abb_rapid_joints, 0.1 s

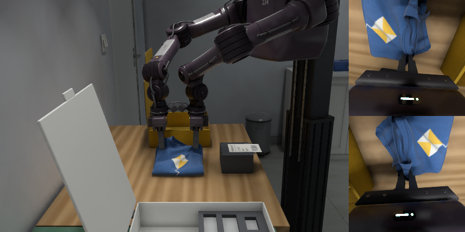R joints 71 17 -102 68 -64 -7 -20, 510 -64 70, 0 8 -100, 34 94 7, 9. L joints 73 4 -111 84 -69 -19 150, 387 -18 69, 5 6 -100, -35 -94 -8, 6. Torso joints 841. Base. Camera 813 1104 554, -28 -91 -29, -95 30 -3
T_ROB_R: MoveAbsJ [71.4,17.0,-101.7,67.9,-64.1,-7.4,-19.7], vmax, fine, tool0;
T_ROB_R: g_MoveTo 8.6;
T_ROB_L: MoveAbsJ [72.8,4.2,-110.8,84.1,-69.4,-18.7,150.5], vmax, fine, tool0;
T_ROB_L: g_MoveTo 6.3;
Set_torso [841.4];
Set_base [0.0,0.0,0.0];

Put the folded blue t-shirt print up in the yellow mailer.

T_ROB_R: MoveAbsJ [71.1,16.9,-101.9,67.3,-63.7,-7.3,-20.2], vmax, fine, tool0;
T_ROB_R: g_MoveTo 4.7;
T_ROB_L: MoveAbsJ [72.4,3.9,-111.0,83.4,-69.0,-18.9,150.1], vmax, fine, tool0;
T_ROB_L: g_MoveTo 4.9;
